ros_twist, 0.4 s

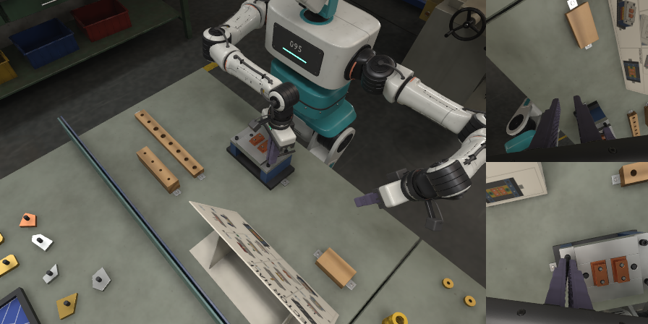R 382 151 129, 6 -1 -100, -34 -94 -1, 6. L 339 449 208, 0 -42 -91, 94 -31 14, 26. Base. Camera 869 542 983, -39 -42 -82, -74 67 1

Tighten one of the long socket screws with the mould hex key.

right_twist: {linear: {x: -0.006, y: 0.001, z: -0.002}, angular: {x: 0.00, y: -0.01, z: 0.33}}
right_gripper: {position: 0.000}
left_twist: {linear: {x: 0.000, y: 0.000, z: 0.000}, angular: {x: 0.00, y: 0.00, z: 0.00}}
left_gripper: {position: 0.026}
cmd_vel: {linear: {x: 0.000, y: 0.000}, angular: {z: 0.000}}
